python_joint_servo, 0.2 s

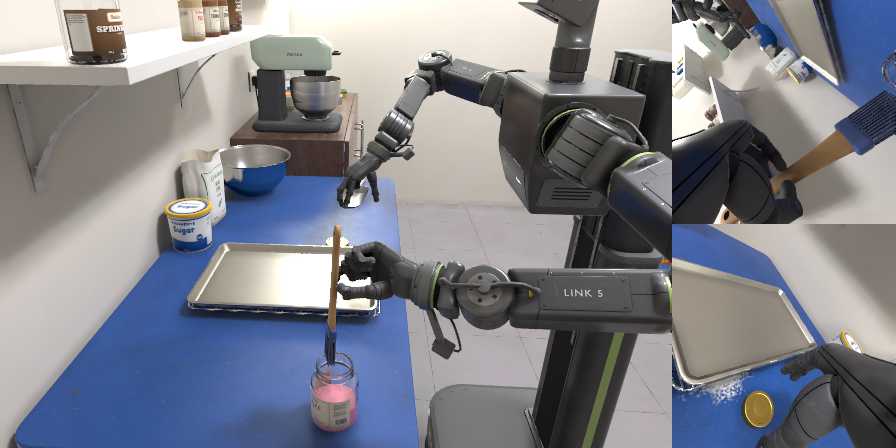R joints 106 61 -123 133 -133 46 -119, 439 -160 131, 3 0 -100, 87 49 2, 80, tips 13 -7 104, 20 84 106, 5 86 105, -8 34 55, -18 33 49. L joints 115 115 -130 122 23 12 -40, 462 417 242, 96 26 -3, -26 96 -2, 5, tips 14 -27 90, 15 -52 92, 5 -37 56, -8 -35 50, -18 -34 45. Torso joints 656. Camera 414 1000 599, 7 -91 -42, -100 -7 0
right.servo_j([1.845, 1.067, -2.155, 2.317, -2.328, 0.805, -2.086])
right.gripper.move(0.080)
right.move_thumb(0.013, -0.007, 0.104)
right.move_index(0.020, 0.084, 0.106)
right.move_middle(0.005, 0.086, 0.105)
right.move_ring(-0.008, 0.034, 0.055)
right.move_little(-0.018, 0.033, 0.049)
left.servo_j([2.010, 2.002, -2.277, 2.131, 0.404, 0.216, -0.703])
left.gripper.move(0.005)
left.move_thumb(0.014, -0.027, 0.090)
left.move_index(0.015, -0.052, 0.092)
left.move_middle(0.005, -0.037, 0.056)
left.move_ring(-0.008, -0.035, 0.050)
left.move_little(-0.018, -0.034, 0.045)
torso.move(0.656)

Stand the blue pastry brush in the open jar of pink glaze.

right.gripper.move(0.079)
right.move_thumb(0.013, -0.007, 0.105)
right.move_index(0.020, 0.086, 0.105)
left.servo_j([2.026, 2.020, -2.304, 2.144, 0.400, 0.213, -0.721])
left.gripper.move(0.001)
left.move_thumb(0.014, -0.029, 0.089)
left.move_index(0.015, -0.049, 0.091)
left.move_ring(-0.008, -0.035, 0.049)
